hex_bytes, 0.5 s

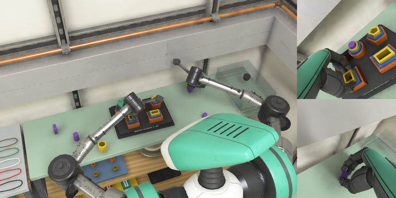R 198 1114 1131, -22 96 19, 66 0 76, 12, tips 16 33 124, 23 61 125, 5 59 125, -10 40 62, -21 40 56. L -68 1087 928, -2 100 1, 28 1 -96, 26, tips 15 -24 125, 24 -66 125, 6 -65 126, -10 -43 56, -22 -42 51. Base. Camera 1975, 0 73 69, 100 0 0

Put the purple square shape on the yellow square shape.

92033B68F9427F5405FFF7FC7E380F80680B80C80380A80E80180C7DB7F680C7DD65E7A26F38008008008B07FE86E80180178580180276B7F980281F850803811839800800800
